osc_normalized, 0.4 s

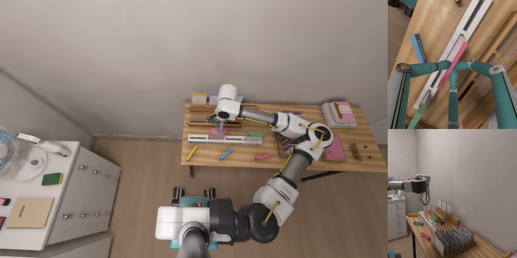R 484 -134 188, -5 0 -100, 100 -2 -5, 1, tips 0 -9 199, 4 5 198, -4 5 199. Base. Camera 67 -6 1062, 42 2 -91, 3 -100 0

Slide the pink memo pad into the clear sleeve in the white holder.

[-0.003, 0.001, -0.181, 0.008, -0.004, 0.000, 0.83, 0.000, -0.015, 0.004, 0.015, 0.009, 0.008, -0.015, 0.010, 0.009, 0.000, 0.000, 0.000]
